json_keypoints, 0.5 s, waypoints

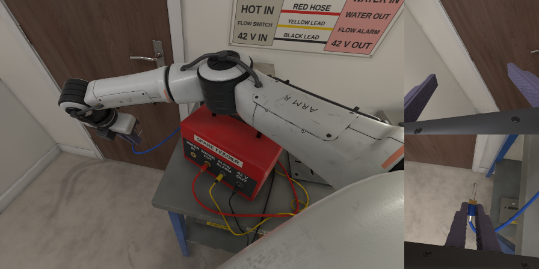R 612 -40 908, 29 -27 -92, -69 -73 -1, 14. L 424 290 1395, 98 -13 -15, -17 -93 -31, 128. Base. Head -29 46. Camera 140 -39 1361, 61 -34 -72, -48 -87 0
{"right": {"points": [577.0, -7.8, 1017.9, 623.5, -27.3, 907.7, 600.2, -51.9, 907.4]}, "left": {"points": [306.1, 306.0, 1413.2, 410.9, 221.3, 1371.9, 436.4, 359.5, 1418.3]}, "base": [0.0, 0.0, 0.000], "head": [-0.506, 0.803]}

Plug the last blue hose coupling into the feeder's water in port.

{"right": {"points": [546.8, 2.5, 1030.5, 582.5, -26.1, 919.1, 566.9, -38.7, 919.1]}, "left": {"points": [306.0, 306.2, 1413.2, 410.9, 221.5, 1371.9, 436.3, 359.8, 1418.2]}, "base": [0.1, -0.1, 0.000]}
